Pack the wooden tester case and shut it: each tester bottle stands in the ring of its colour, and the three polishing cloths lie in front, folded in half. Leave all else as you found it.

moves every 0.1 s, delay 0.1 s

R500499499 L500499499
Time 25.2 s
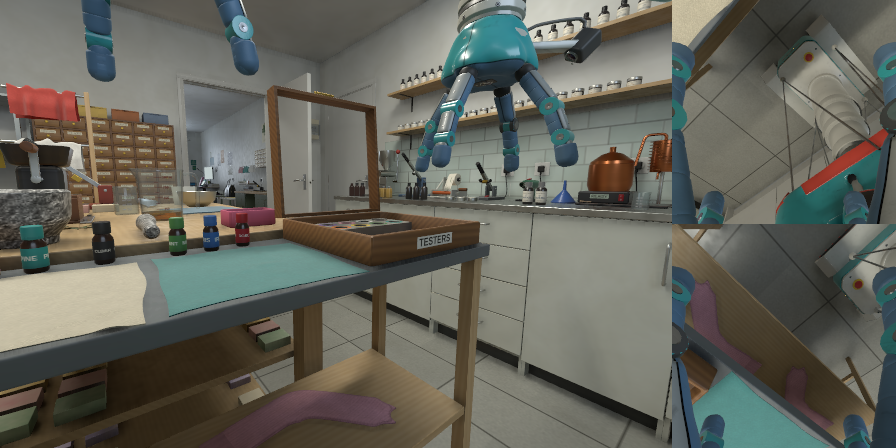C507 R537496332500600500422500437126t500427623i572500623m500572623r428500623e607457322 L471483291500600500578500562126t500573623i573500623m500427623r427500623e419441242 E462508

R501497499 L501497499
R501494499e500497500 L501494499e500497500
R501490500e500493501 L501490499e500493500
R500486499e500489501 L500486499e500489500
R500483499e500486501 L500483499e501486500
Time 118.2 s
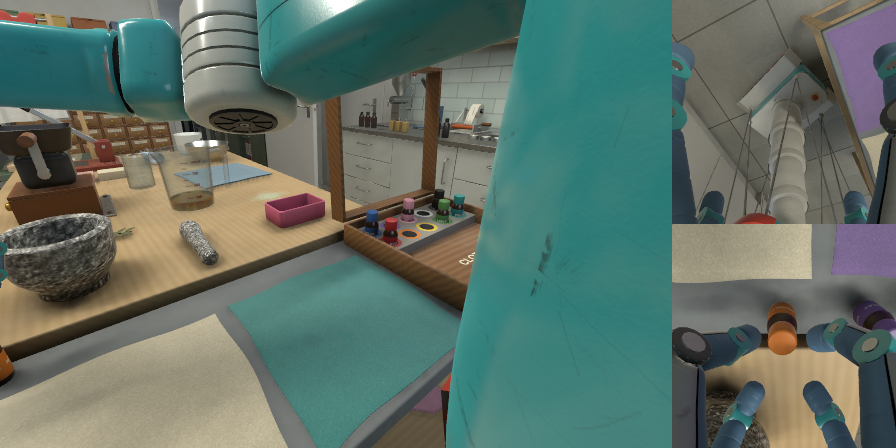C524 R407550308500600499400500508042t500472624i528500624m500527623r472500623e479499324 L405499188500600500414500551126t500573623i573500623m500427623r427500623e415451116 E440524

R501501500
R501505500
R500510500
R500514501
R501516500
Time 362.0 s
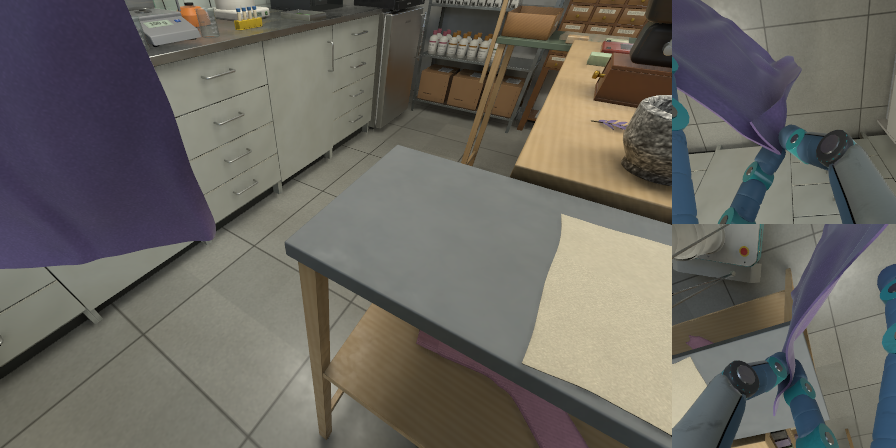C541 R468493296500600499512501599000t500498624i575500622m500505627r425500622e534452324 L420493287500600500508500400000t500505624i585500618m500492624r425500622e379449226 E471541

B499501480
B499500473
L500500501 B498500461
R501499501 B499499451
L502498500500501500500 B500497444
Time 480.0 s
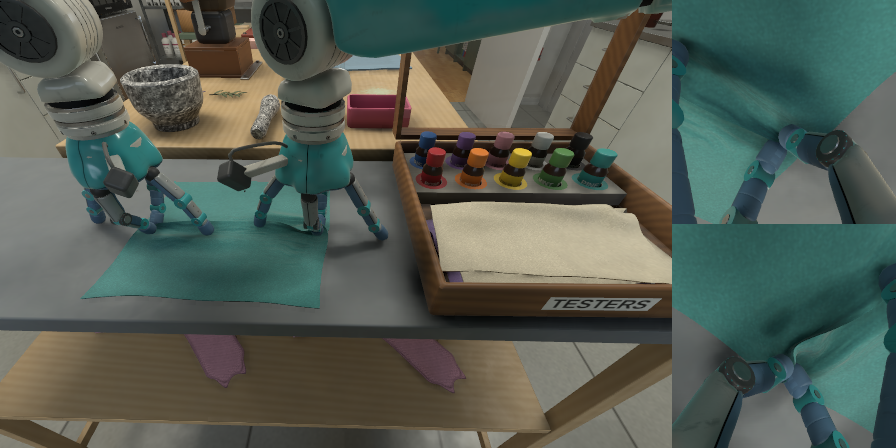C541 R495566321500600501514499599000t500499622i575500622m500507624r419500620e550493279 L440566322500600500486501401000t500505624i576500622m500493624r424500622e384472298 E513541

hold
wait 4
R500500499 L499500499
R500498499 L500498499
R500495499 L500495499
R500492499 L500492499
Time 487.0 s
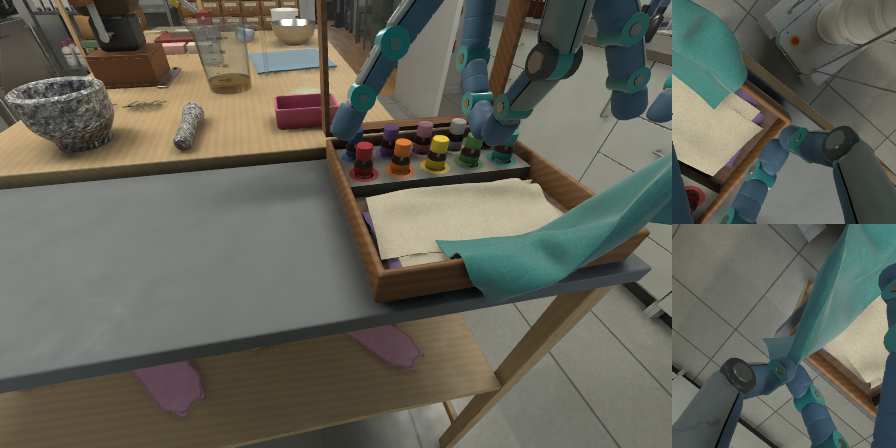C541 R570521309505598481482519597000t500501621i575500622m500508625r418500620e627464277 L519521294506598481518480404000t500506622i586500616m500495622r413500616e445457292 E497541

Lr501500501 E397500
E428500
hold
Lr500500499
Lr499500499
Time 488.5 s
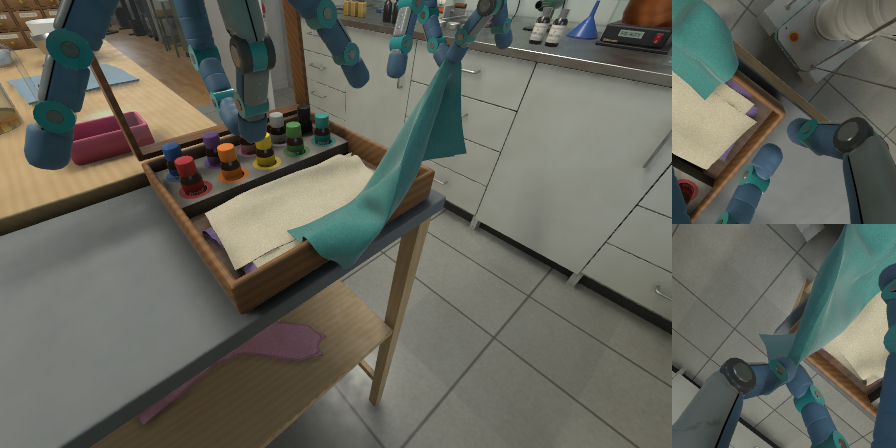C541 R527518330512598486442518579000t500501621i575500622m500508625r418500619e593463327 L485521293512598487559482421017t500516623i592500612m500486623r407500611e419456261 E471541

R493478492502500502500 L477497482502499502500t500504500i502500499
R493477492502500502500 L476498482502498502500i501500499m500498500r497500498
R493478492502500502500 L475499482502498502500t500499500
R493478493503500502500 L476500482502499502500m500501500r497500498
R492478492503500502500 L476501482502499503500r499500499
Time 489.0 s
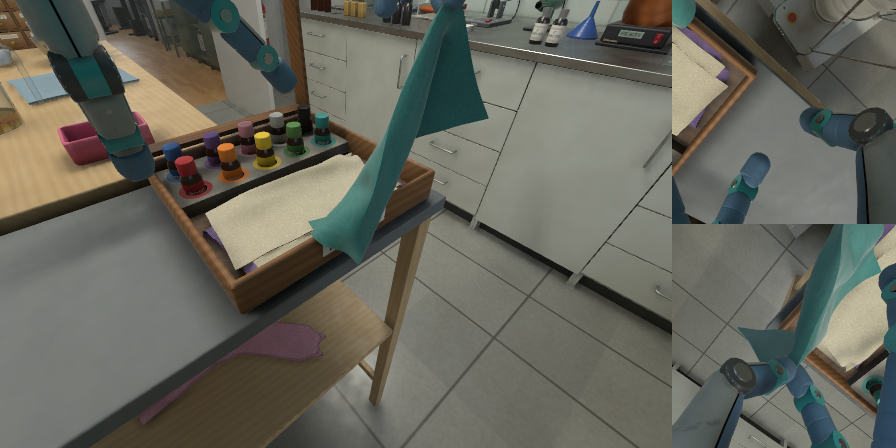C541 R523507327508599491441512580000t500501621i575500622m500508625r418500619e591459327 L472521284509599491562487422031t500522623i595500609m500478623r404500609e406452254 E471541

R492478492502500502500 L476502482502498503500e479492484
R492479492502500502500 L476502482502498502500t500499500m500501500e480492483
R491479491502500502500 L476502482502499502500r499500499
R490479491502500502500 L476503482502499502500i500500501r498500498
R490479492502500502500e491488500 L475503483502498503500
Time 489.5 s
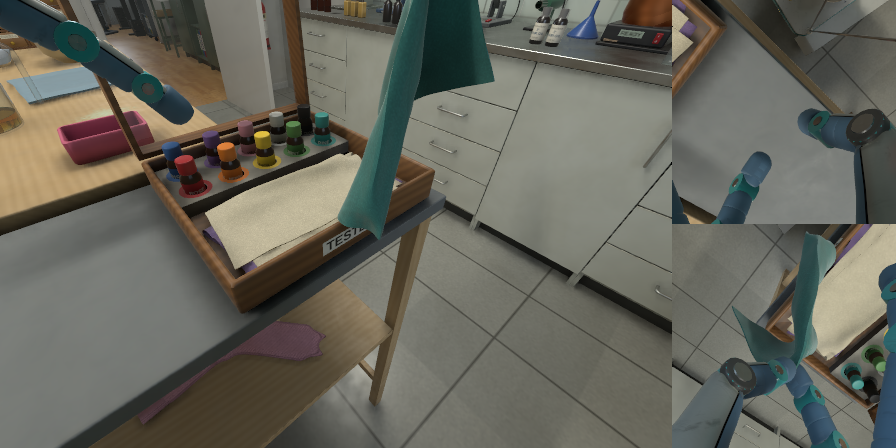C541 R518496323504600495441507580000t500501621i575500622m500508625r417500619e588454327 L458522274505600495564493423029t500521623i596500608m500479623r405500610e395448245 E471541

R491479492503500502500e492487499 L475503483502498503500
R491480492503500502500 L477503483502499502500
R491481491502500502500 L479503484502499502500
R493485493 L483501487502499502500
R496489496501500501500 L488500491501499501500i500500499
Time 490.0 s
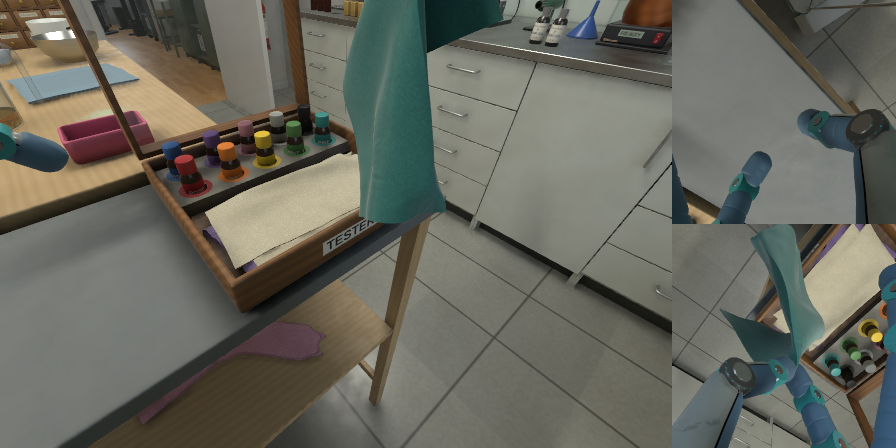C541 R513485319501600499441501581000t500500621i575500622m500508624r417500619e583447327 L445524266501600500566499425028t500521623i596500609m500479623r405500610e385447234 E471541

R498493498 L493500495
Li501500499
hold
hold
R500499499
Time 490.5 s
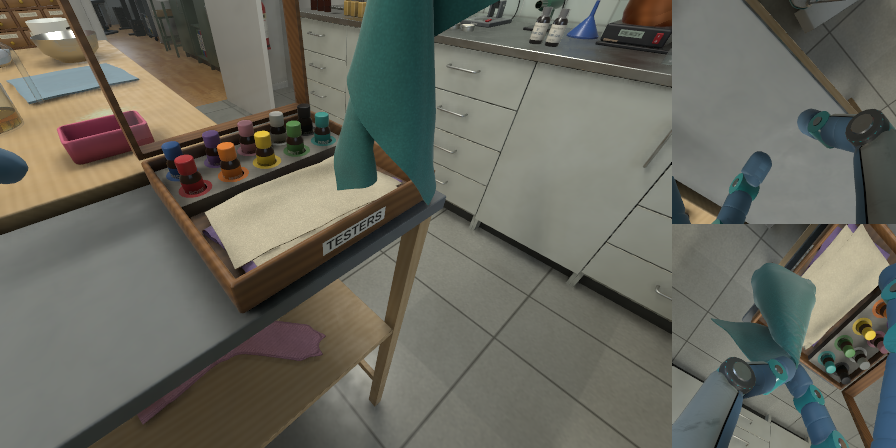C541 R512483318500600500441500581000t500500621i575500622m500508624r417500619e582446327 L443525264500600500567500425028t500521623i597500608m500479623r405500610e382447231 E471541

hold
hold
Rt500520484
hold
hold
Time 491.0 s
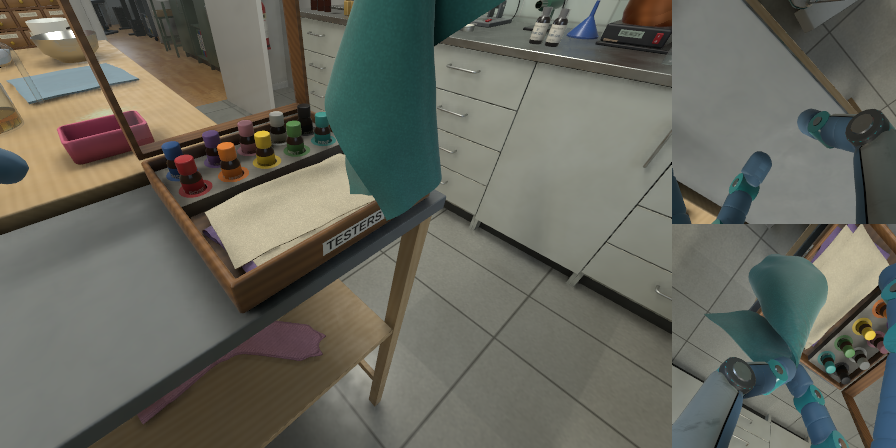C541 R512483318500600500441500581000t500501621i575500622m500508625r417500619e582446327 L443525264500600500567500425028t500521623i596500608m500479623r405500610e382447231 E471541

hold
hold
hold
hold
hold
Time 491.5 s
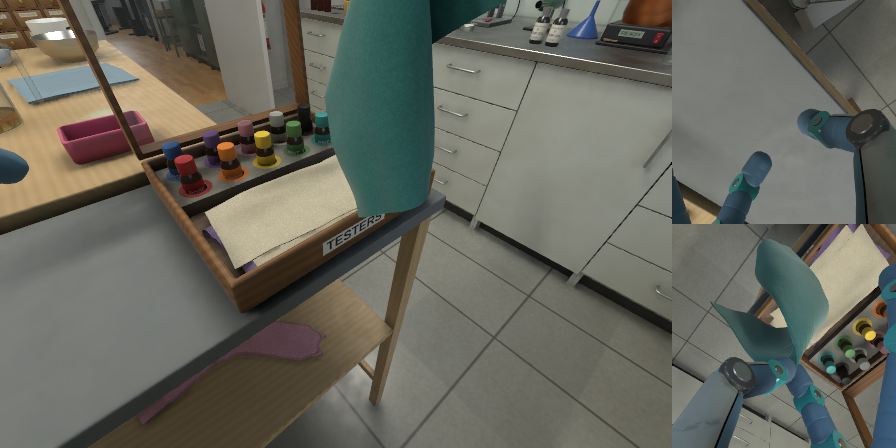C541 R512483318500600500441500581000t500501621i575500622m500508625r417500619e582446327 L443525264500600500567500425028t500521623i596500608m500479623r405500610e382447231 E471541

hold
hold
hold
hold
hold
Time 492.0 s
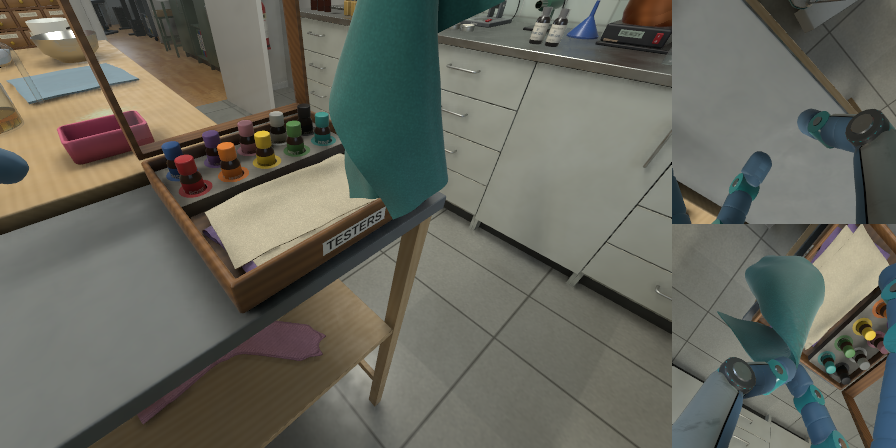C541 R512483318500600500441500581000t500501621i575500622m500508625r417500619e582446327 L443525264500600500567500425028t500521623i596500608m500479623r405500610e382447231 E471541

hold
hold
hold
hold
hold
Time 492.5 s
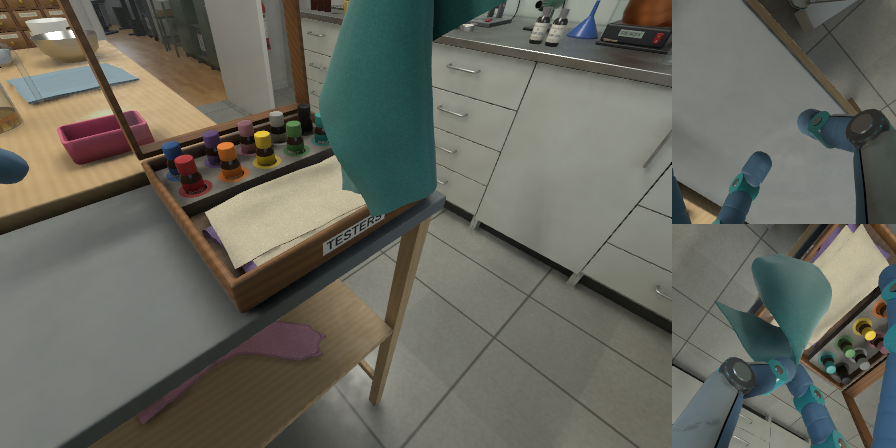C541 R512483318500600500441500581000t500501621i575500622m500508625r417500619e582446327 L443525264500600500567500425028t500521623i596500608m500479623r405500610e382447231 E471541

hold
hold
hold
hold
hold
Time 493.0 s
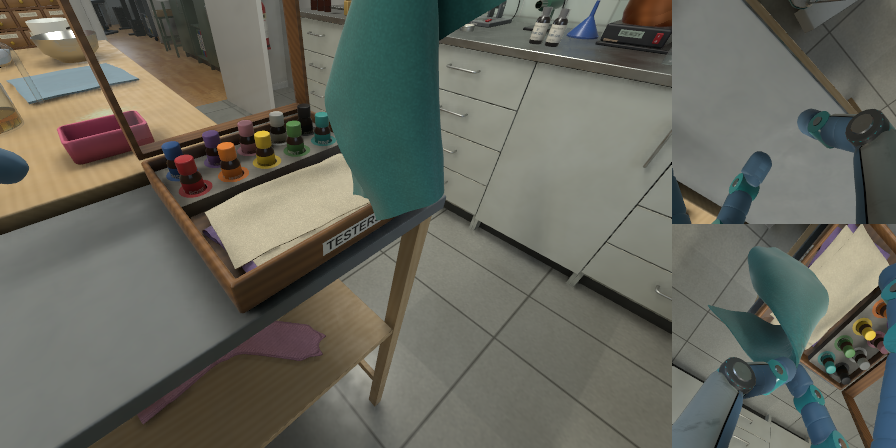C541 R512483318500600500441500581000t500501621i575500622m500508625r417500619e582446327 L443525264500600500567500425028t500521623i596500608m500479623r405500610e382447231 E471541

hold
hold
hold
hold
hold
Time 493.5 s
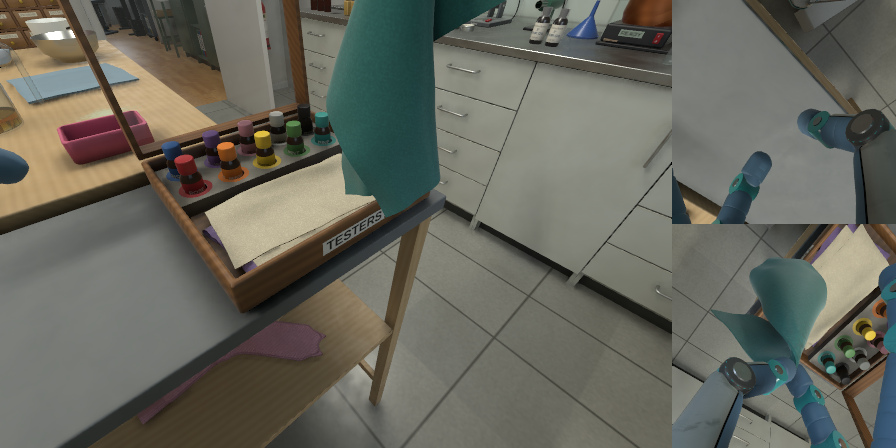C541 R512483318500600500441500581000t500501621i575500622m500508625r417500619e582446327 L443525264500600500567500425028t500521623i596500608m500479623r405500610e382447231 E471541

hold
hold
hold
hold
hold
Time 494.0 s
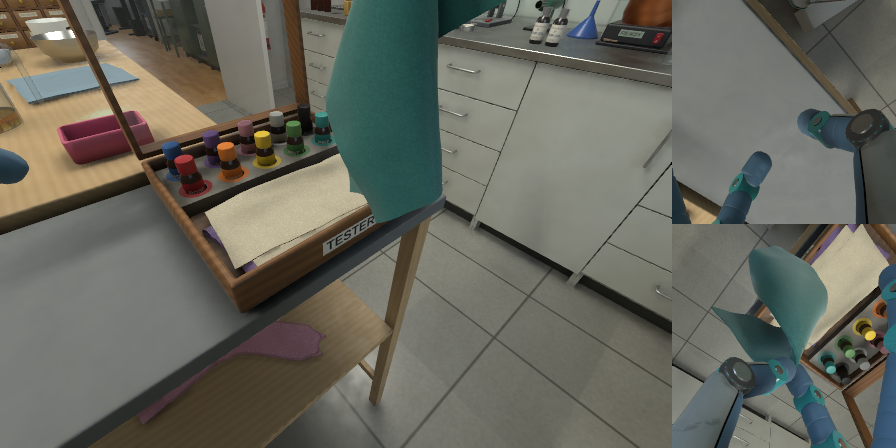C541 R512483318500600500441500581000t500501621i575500622m500508625r417500619e582446327 L443525264500600500567500425028t500521623i596500608m500479623r405500610e382447231 E471541

hold
hold
hold
hold
hold
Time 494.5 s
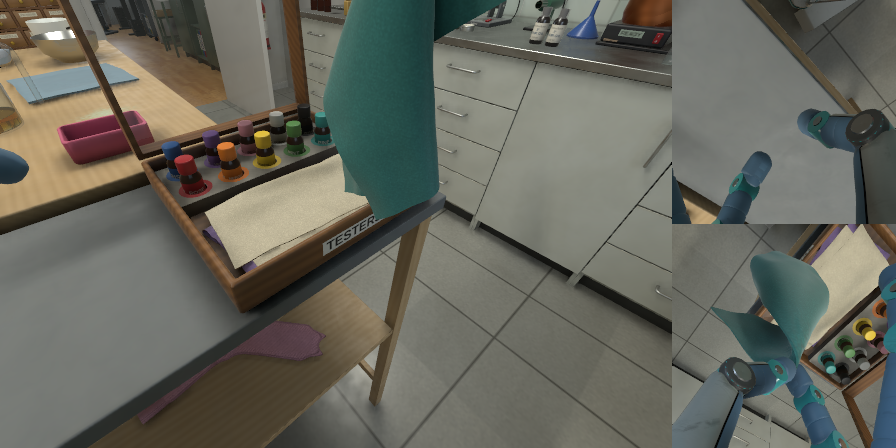C541 R512483318500600500441500581000t500501621i575500622m500508625r417500619e582446327 L443525264500600500567500425028t500521623i596500608m500479623r405500610e382447231 E471541

hold
hold
hold
hold
hold
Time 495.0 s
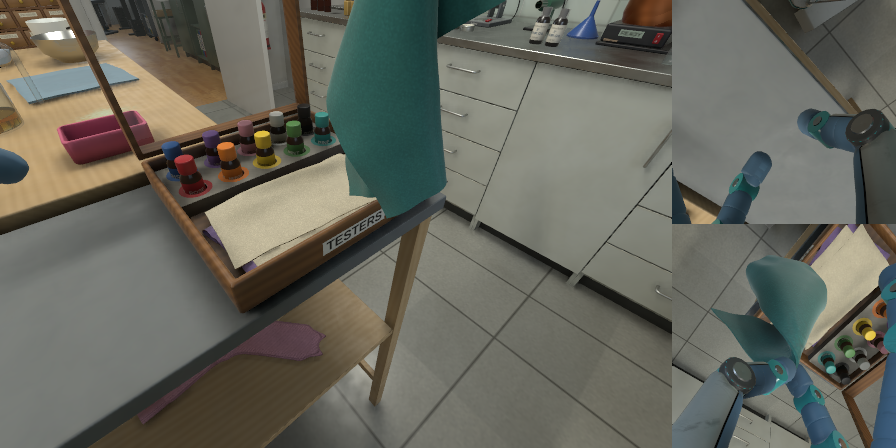C541 R512483318500600500441500581000t500501621i575500622m500508625r417500619e582446327 L443525264500600500567500425028t500521623i596500608m500479623r405500610e382447231 E471541

hold
hold
hold
hold
hold
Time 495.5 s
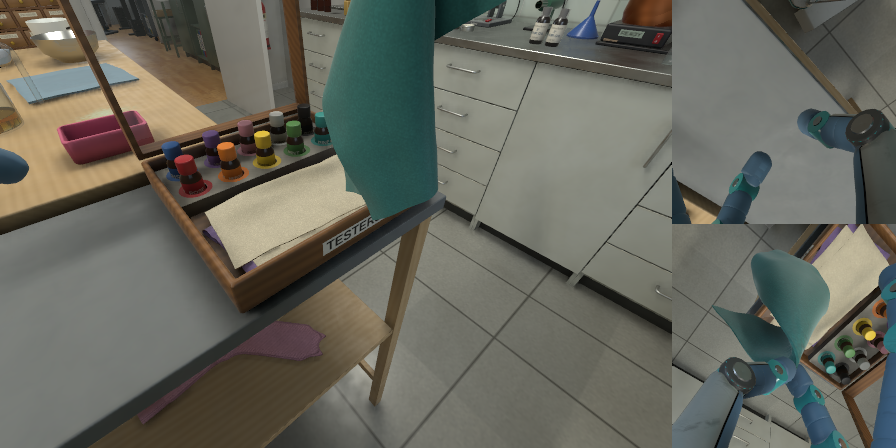C541 R512483318500600500441500581000t500501621i575500622m500508625r417500619e582446327 L443525264500600500567500425028t500521623i596500608m500479623r405500610e382447231 E471541

hold
hold
hold
hold
hold
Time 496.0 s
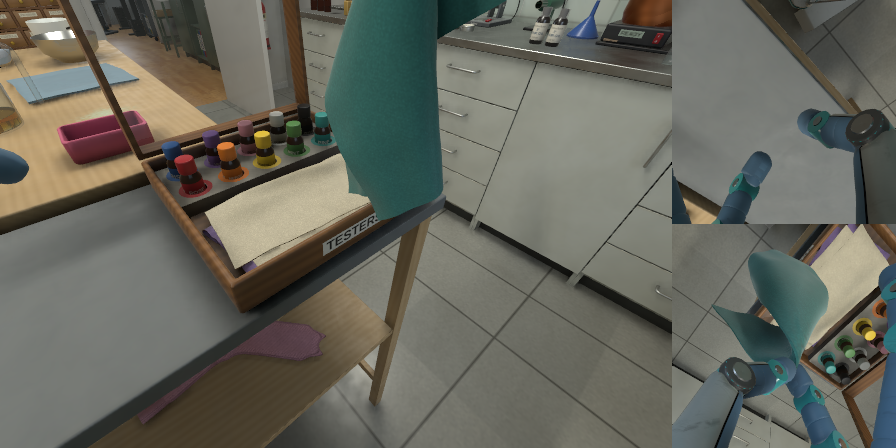C541 R512483318500600500441500581000t500501621i575500622m500508625r417500619e582446327 L443525264500600500567500425028t500521623i596500608m500479623r405500610e382447231 E471541

hold
hold
hold
hold
hold
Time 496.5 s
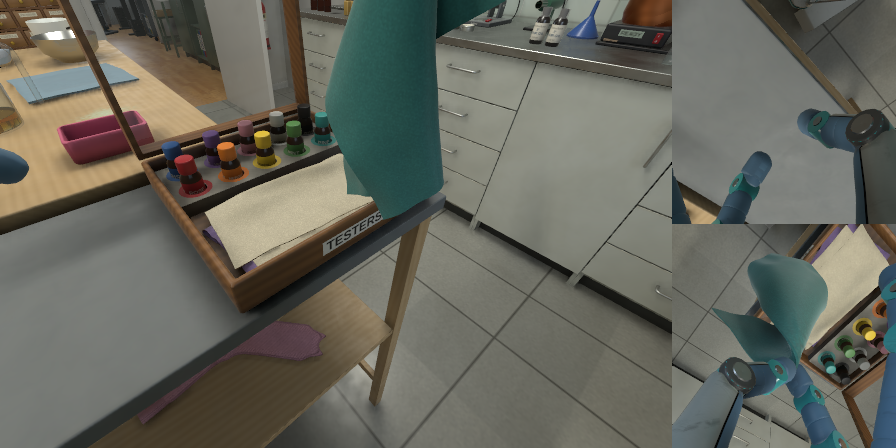C541 R512483318500600500441500581000t500501621i575500622m500508625r417500619e582446327 L443525264500600500567500425028t500521623i596500608m500479623r405500610e382447231 E471541

hold
hold
hold
hold
hold
hold
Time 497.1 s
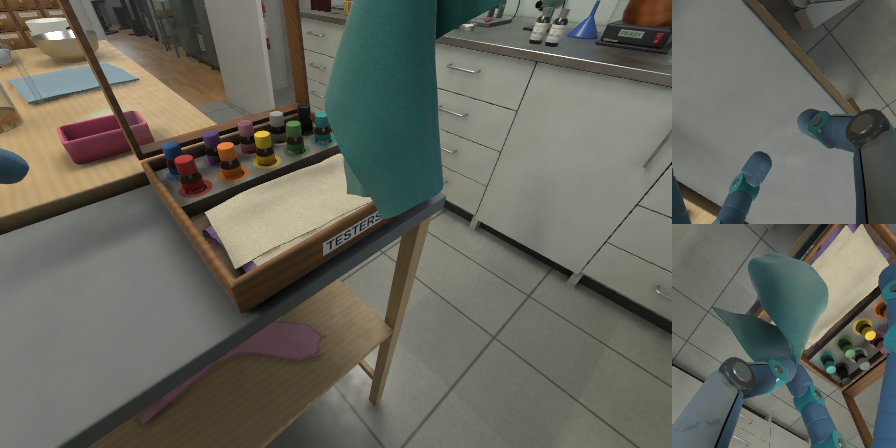C541 R512483318500600500441500581000t500501621i575500622m500508625r417500619e582446327 L443525264500600500567500425028t500521623i596500608m500479623r405500610e382447231 E471541

hold
hold
hold
hold
hold
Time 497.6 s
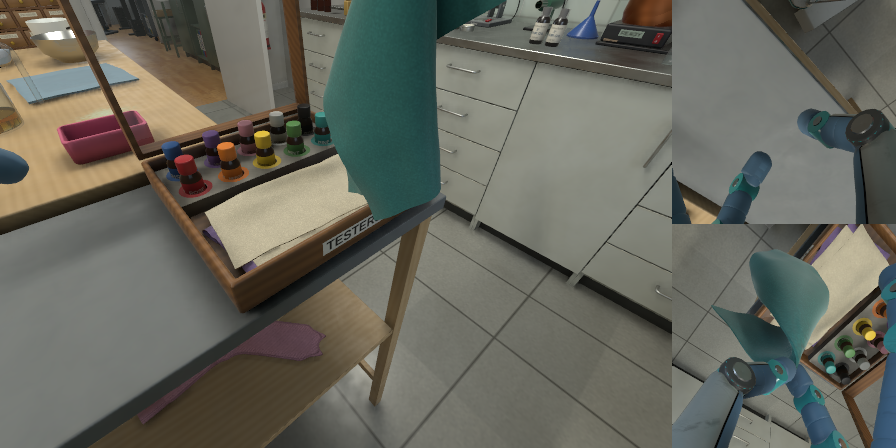C541 R512483318500600500441500581000t500501621i575500622m500508625r417500619e582446327 L443525264500600500567500425028t500521623i596500608m500479623r405500610e382447231 E471541

hold
B500500501
B500500507
B500500520
B500500534
L500499498 B500501546
R499499499 B500503555
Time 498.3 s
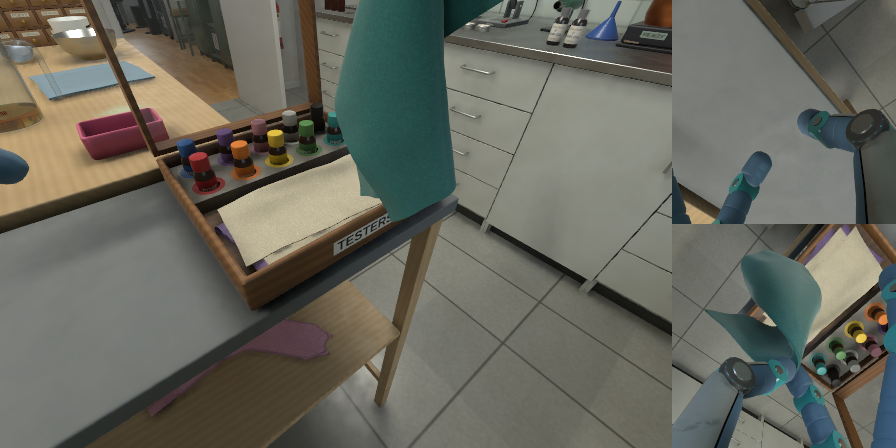C541 R512483318500600500441500581000t500501621i575500622m500508625r417500619e582446327 L443525264500600500567500425028t500521623i596500608m500479623r405500610e382447231 E471541

L499499500500499500500 B500504564
B500506570
L500499499 B500508573
B500510574
R499499500 B501513572
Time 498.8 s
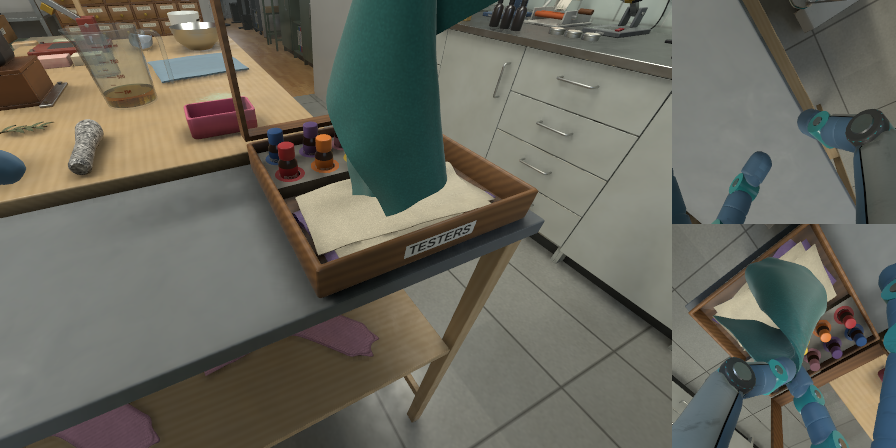C541 R512483318500600500441500581000t500501621i575500622m500508625r417500619e579446330 L443525264500600500567500426028t500521623i596500608m500479623r405500610e381448228 E471541

B501515570
L499499500 B500517561
B500520553
B501522548
B503523539
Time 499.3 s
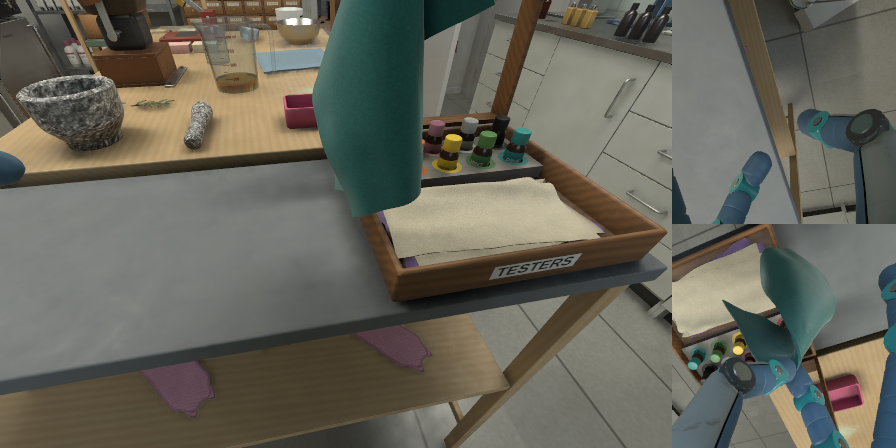C541 R511483318500600500441500581000t500501621i575500622m500508625r417500619e581446327 L442525264500600500567500426028t500521623i596500608m500479623r405500610e382448231 E471541

B503525526
L500499501 B504526510
R503498499
hold
R501498498
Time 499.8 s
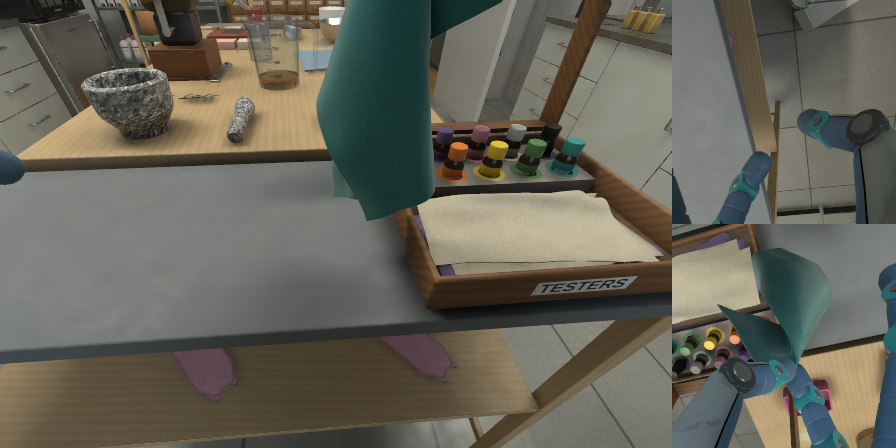C541 R511483318500600500441500581000t500501621i575500622m500508625r417500619e582446327 L442525264500600500567500426028t500521623i596500608m500479623r405500610e382447230 E471541

hold
hold
hold
hold
hold
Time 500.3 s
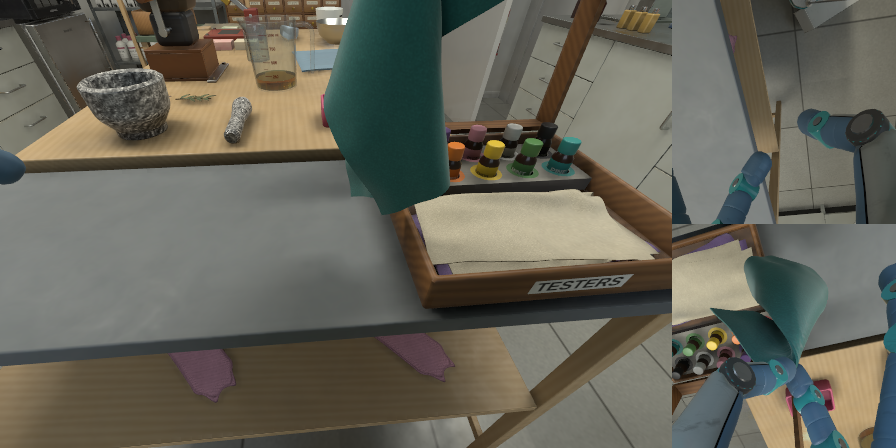C541 R512483318500600500441500581000t500501621i575500622m500508625r417500619e582446327 L443525264500600500567500426028t500521623i596500608m500479623r405500610e382447231 E471541

hold
B500500500
hold
hold
hold
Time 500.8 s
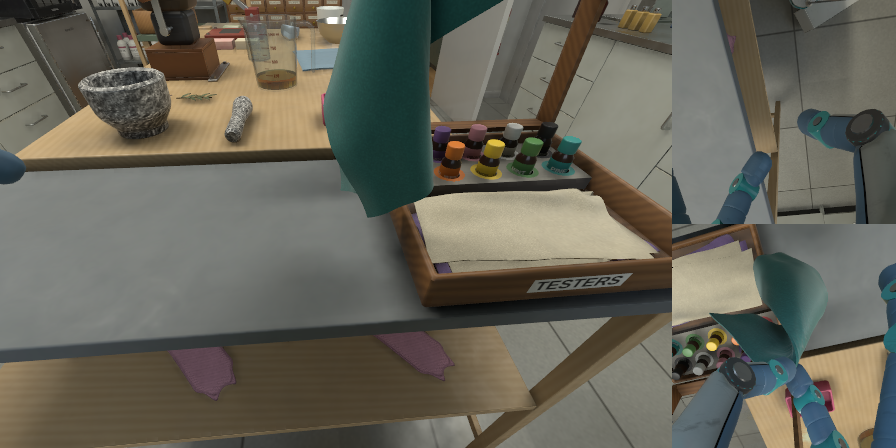C541 R512483318500600500441500581000t500501621i575500622m500508625r417500619e582446327 L442525264500600500567500426028t500521623i596500608m500479623r405500610e382447231 E471541

E499491
R501499500 E496469
E492441
R501498497 E490424
E490427
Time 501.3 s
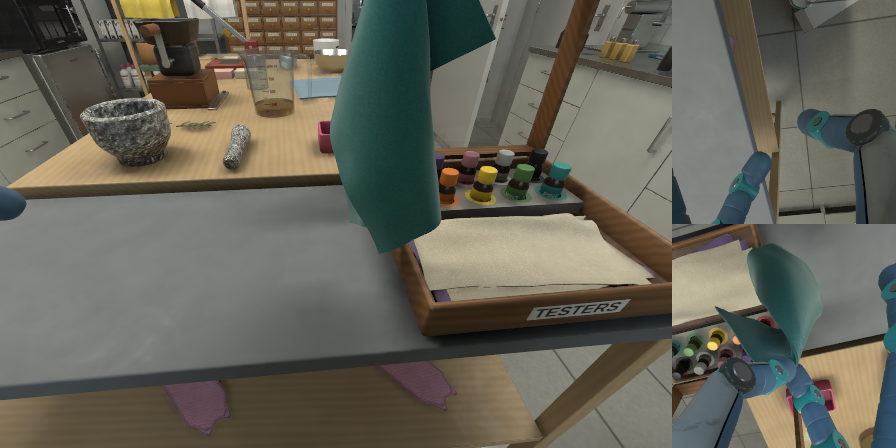C535 R511486317500600500440500580000t500501621i575500622m500508625r417500619e581448328 L442527263500600500568500427028t500521623i596500608m500479623r405500610e382450228 E471535

E493450
hold
hold
hold
hold
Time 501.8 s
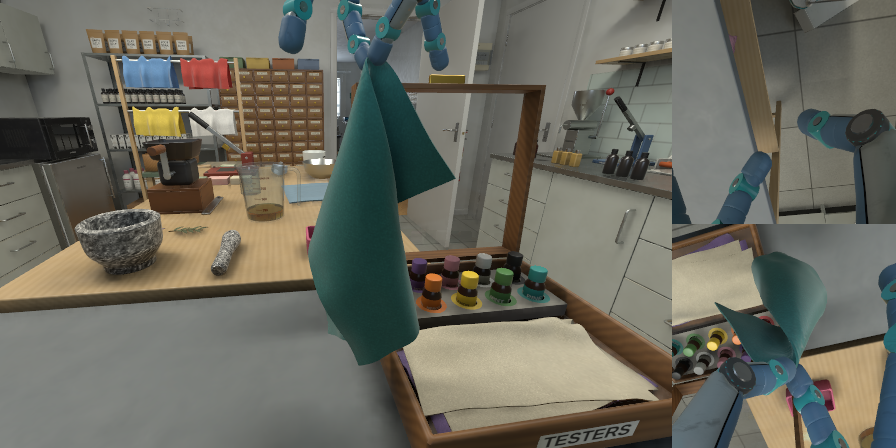C520 R507492317500600500437500578000t500501621i575500622m500508625r417500619e577454330 L441533260500600500571500430028t500521623i596500608m500479623r405500610e382456224 E468520

hold
hold
hold
hold
hold
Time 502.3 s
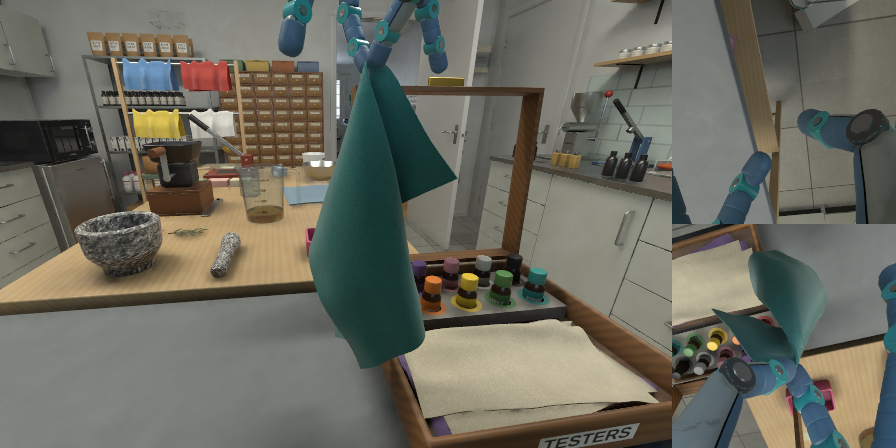C520 R507492317500600500437500577000t500501621i575500622m500508625r417500619e577454330 L441533260500600500571500430028t500521623i596500608m500479623r405500610e382456224 E468520

hold
hold
hold
hold
hold
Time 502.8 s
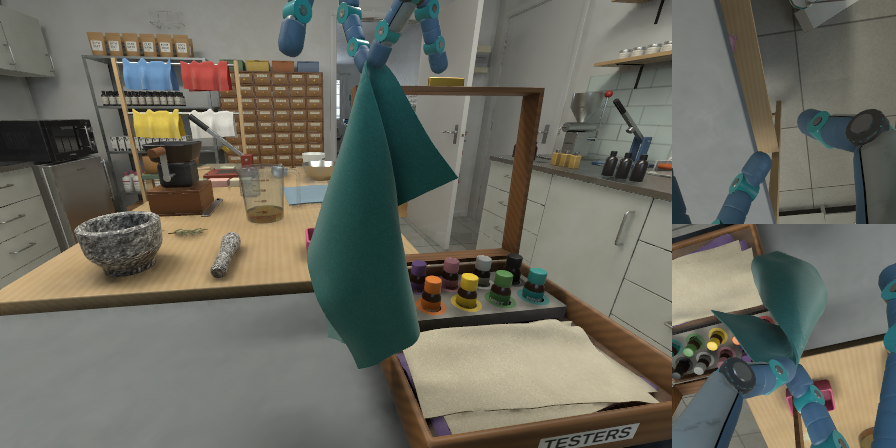C520 R507492317500600500437500577000t500501621i575500622m500508625r417500619e577454330 L441533260500600500571500430028t500521623i596500608m500479623r405500610e382456224 E468520

hold
hold
hold
hold
hold
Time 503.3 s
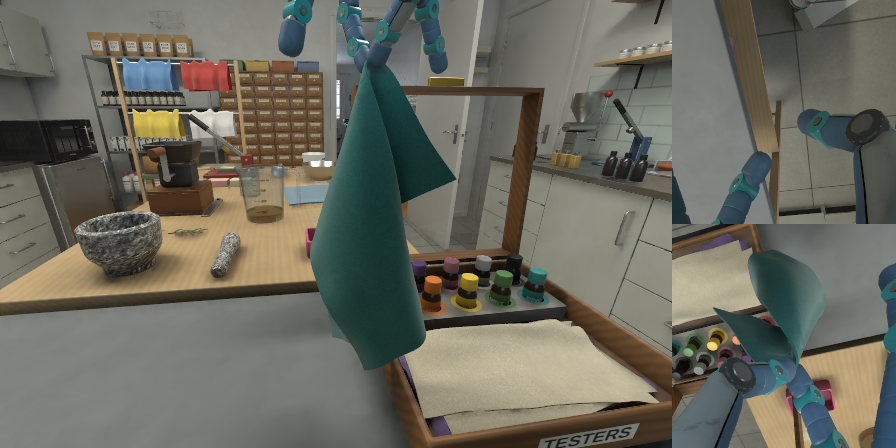C520 R507492317500600500437500577000t500501621i575500622m500508625r417500619e577454330 L441533260500600500571500430028t500521623i596500608m500479623r405500610e382456224 E468520

hold
hold
hold
hold
hold
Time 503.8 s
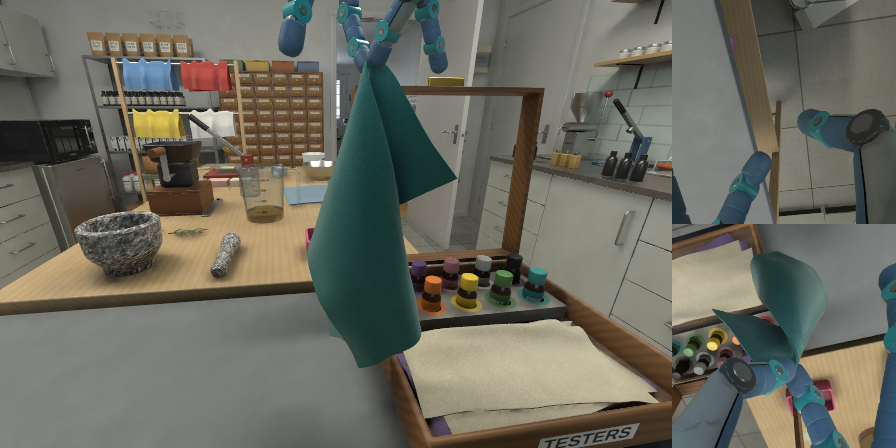C520 R507492317500600500437500577000t500501621i575500622m500508625r417500619e577454330 L441533260500600500571500430028t500521623i596500608m500479623r405500610e382456224 E468520

hold
hold
hold
R498498497500498500500 L498499500
R494499495500495500500 L495499500500501500500
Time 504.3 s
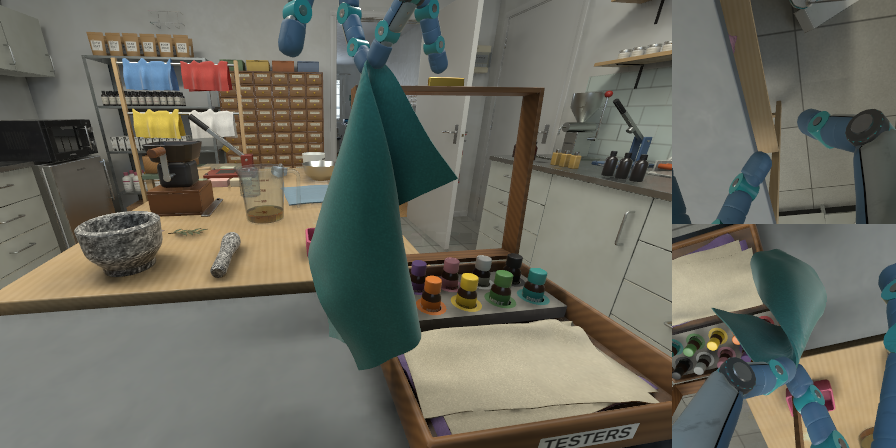C520 R507492317500600500437500577000t500501621i575500622m500508625r417500619e577454330 L441533260500600500571500430028t500521623i596500608m500479623r405500610e382456224 E468520

R489499492500492500500 L490500501500502500500
R486499490500490500500 L486501502500503500500
R484499488500488500500 L484501503500503500500
R483499487500486501500 L483501503500503500500
R482499487500486501500 L483501503500503500500
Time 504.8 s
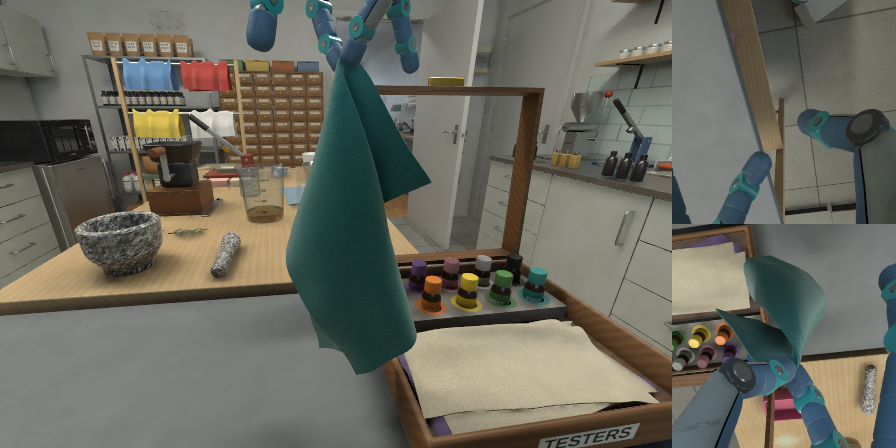C520 R500492313500600500424501565000t500501621i575500622m500508625r417500619e567455332 L434534262500600500568500427028t500521623i596500608m500479623r405500610e379457218 E468520

R482499487500486500500 L483501503500503500500
R482500487501486500500 L483501504500503500500
R482500487501486501500 L483501504500503501500
R482500487500486501500 L483501503500503501500
R482499487500487500500 L483501503501503500500
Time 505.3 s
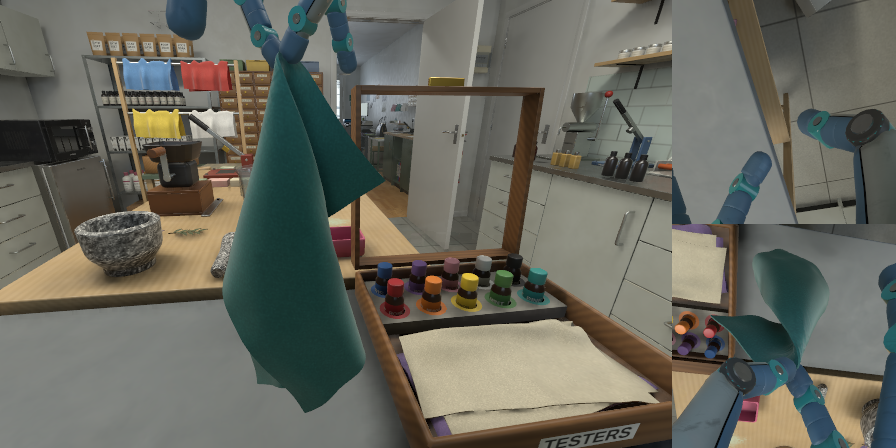C520 R491492306500600500411500545000t500501621i575500622m500508625r417500619e557455332 L425535263500600500564500423028t500521623i596500608m500479623r405500610e376458214 E468520

R482499487500487500500 L483502503501503500500
R482500486500486500500 L483502503500503500500
R483501486500486500500 L483501503500503500500
R484501486500486501500 L483501504500503500500
R484501485500486501500 L483501504500504500500
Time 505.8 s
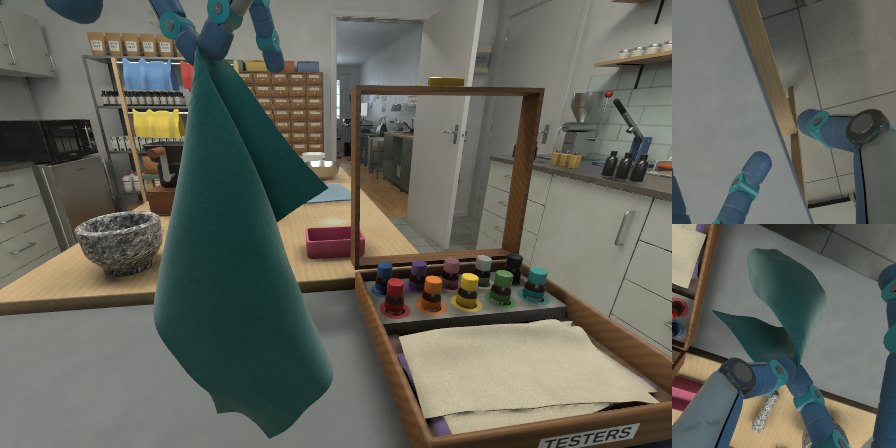C520 R480493299500600500402500518000t500501620i575500622m500508625r417500619e542457329 L415536266500600500559500419028t500521623i596500608m500479623r405500610e374460209 E468520

R484502484500487500500 L483501504500503500500
R485503484500487500500 L484502504500503501500
R485503483500486501500 L484502505500503501500
R486504483500486501500 L484502506500503500500
R487505483500486500500 L484503506500503500500e500501500
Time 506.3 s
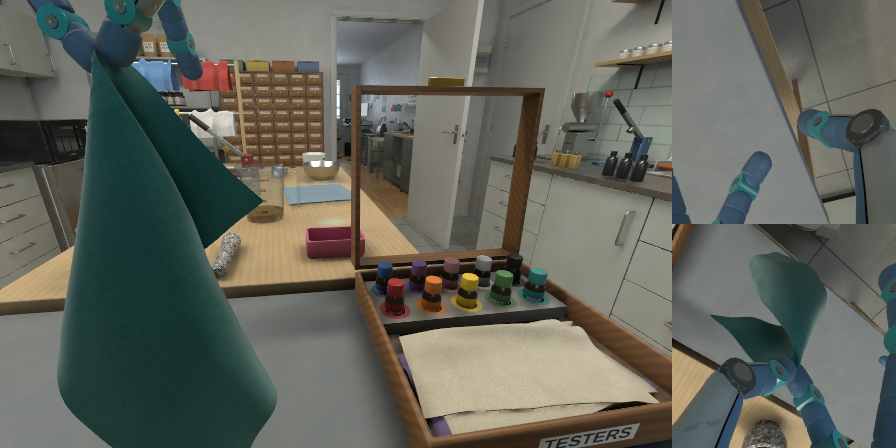C520 R471495290500600500400500492000t500501620i575500622m500508625r417500619e531458326 L405538269500600500554500416028t500521623i596500608m500479623r405500610e373462207 E468520

R488505482500486500500 L484504507500503500500
R489505482500487500500 L485503508500504500500
R489506482500487501500e483501491 L486503508500503500500
R488506482500486501500 L487504508500503500500
R489505483500487500500 L488505508501503500500
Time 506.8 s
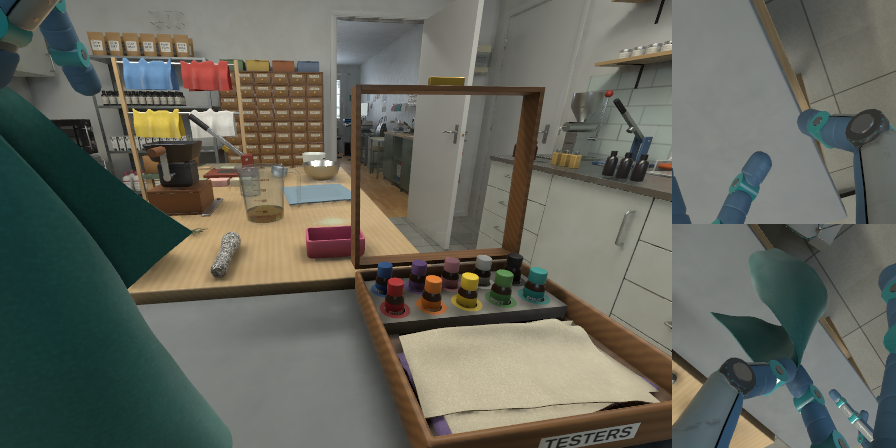C520 R465499282500600500405500470000t500501620i575500622m500508625r417500619e524459322 L397540273500600500549499413028t500521623i596500608m500479623r405500610e373463208 E468520

R491505485500489500500 L489504508501503501500
R493503489500491500500 L491502506500502501500
R496502492500494500500 L495501503
R498500495 L498500501
R500499498500499501500
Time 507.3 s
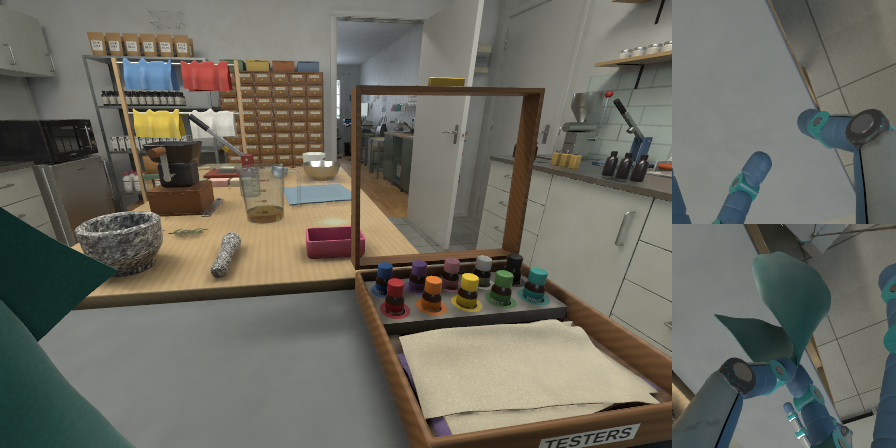C520 R460502275500600500412500452000t500501620i575500622m500508625r417500619e517461318 L392543276500600500546500411028t500521623i596500608m500479623r405500610e373466210 E468520

hold
R501499500500500500500
hold
hold
hold
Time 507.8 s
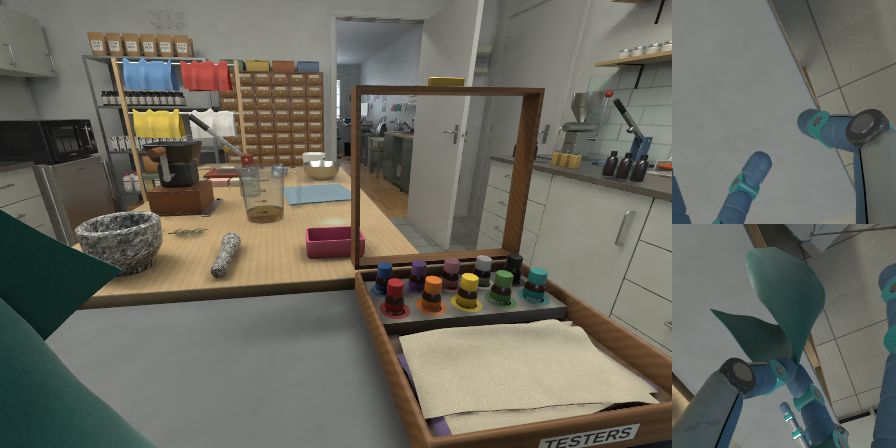C520 R460502275500600500413500451000t500501620i575500622m500508625r417500619e517461318 L392543277500600500546500411028t500521623i596500608m500479623r405500610e373466210 E468520

R501498499
hold
hold
hold
hold
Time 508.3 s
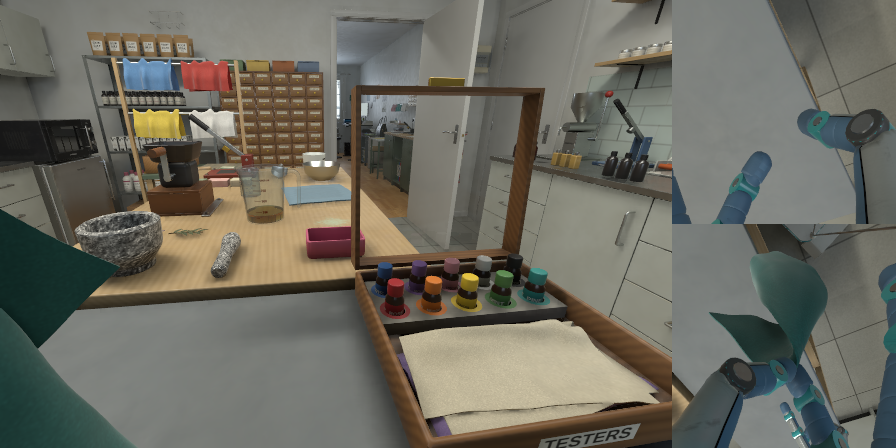C520 R460502275500600500413500451000t500501620i575500622m500508625r417500619e517461318 L392543277500600500546500411028t500521623i596500608m500479623r405500610e373466210 E468520

hold
hold
hold
hold
hold
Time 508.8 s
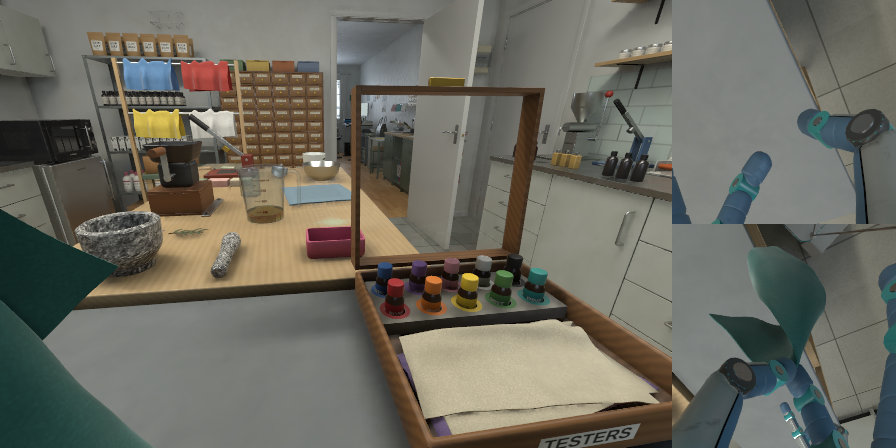C520 R460502275500600500413500451000t500501620i575500622m500508625r417500619e517461318 L392543277500600500546500411028t500521623i596500608m500479623r405500610e373466210 E468520

hold
hold
hold
hold
hold
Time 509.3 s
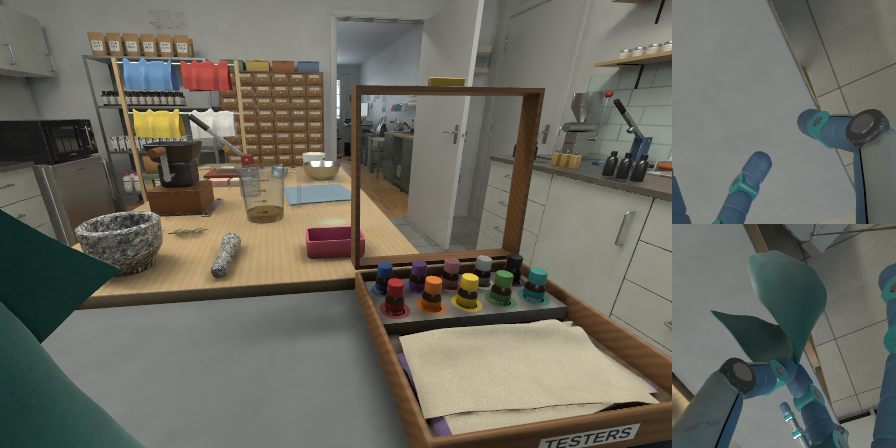C520 R460502275500600500413500451000t500501620i575500622m500508625r417500619e517461318 L392543277500600500546500411028t500521623i596500608m500479623r405500610e373466210 E468520

hold
hold
hold
hold
hold
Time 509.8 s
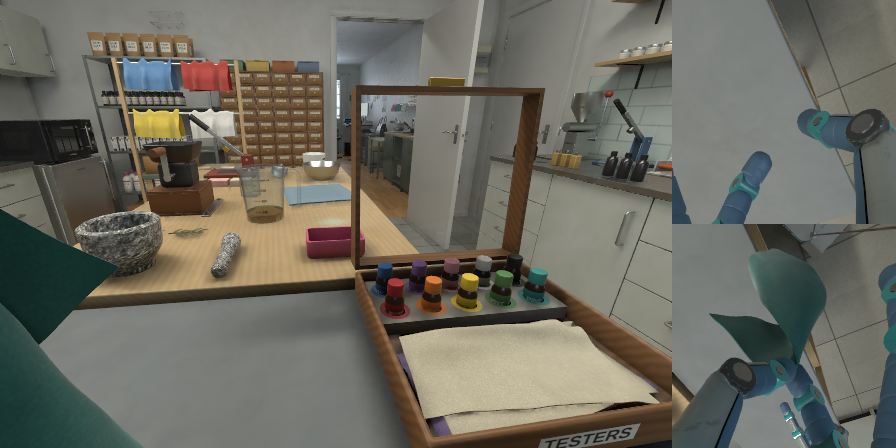C520 R460502275500600500413500451000t500501620i575500622m500508625r417500619e517461318 L392543277500600500546500411028t500521623i596500608m500479623r405500610e373466210 E468520

hold
hold
hold
hold
hold
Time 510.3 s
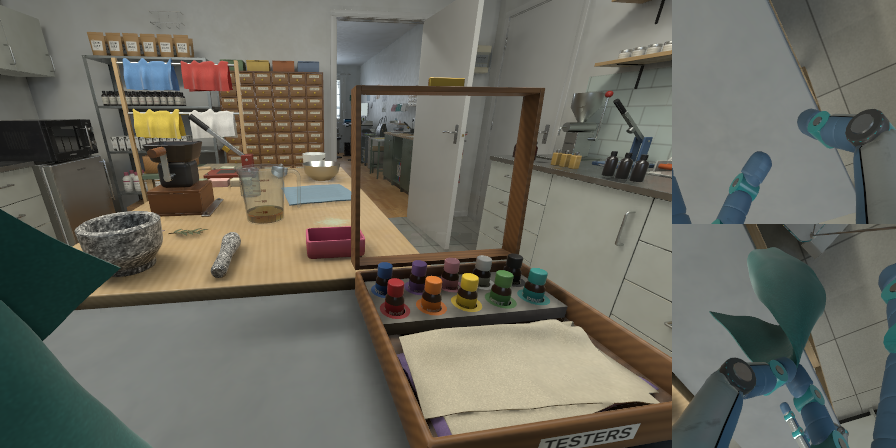C520 R460502275500600500413500451000t500501620i575500622m500508625r417500619e517461318 L392543277500600500546500411028t500521623i596500608m500479623r405500610e373466210 E468520

hold
hold
hold
hold
hold
